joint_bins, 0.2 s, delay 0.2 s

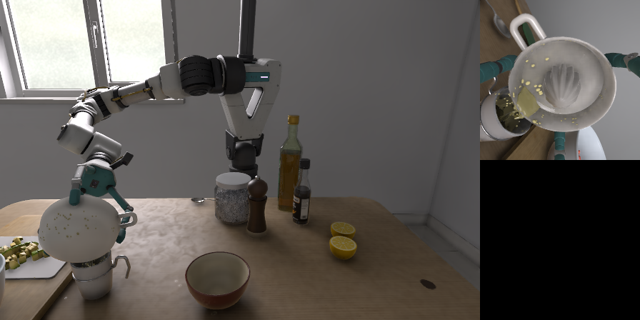R joints 120 128 -124 122 -148 9 -82, 498 -543 144, 97 -11 -22, 1 -87 49, 116, tips 0 -62 200, 56 32 200, -57 32 200. Torso joints 250. Base. Camera 994 -465 405, -87 39 -30, 41 91 0

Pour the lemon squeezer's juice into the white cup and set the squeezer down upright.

134 134 112 113 163 94 83 146 128 128 128 128 128 128 128 128 128 128 128 128 128
